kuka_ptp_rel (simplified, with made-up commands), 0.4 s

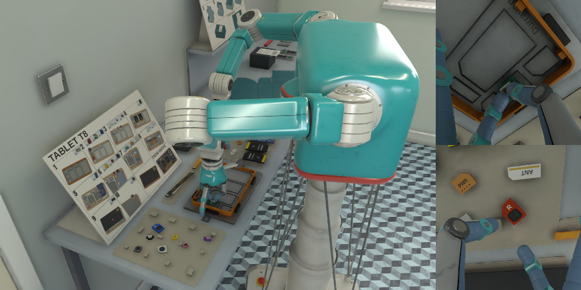R joints 67 56 -91 114 70 -66 54, 368 -227 49, 0 0 -100, 92 38 0, 33, tips 0 -23 123, 97 0 108, 0 23 123, -97 0 108. L joints 89 30 -114 107 -101 50 -98, 347 101 37, -1 0 -100, -96 28 1, 2, tips 0 7 123, 85 0 118, 0 -8 123, -78 0 121. Torso joints 512. Base. Camera 195 958 837, 13 -81 -57, -99 -15 -1

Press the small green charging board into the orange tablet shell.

R: PTP_REL {A1 -2.30, A2 -2.36, A3 -0.96, A4 -0.89, A5 -3.42, A6 0.76, A7 2.14}
R: GRIP(33.2)
L: PTP_REL {A1 -1.26, A2 -0.24, A3 -0.63, A4 -0.69, A5 -1.30, A6 -0.53, A7 0.56}
L: GRIP(0.0)
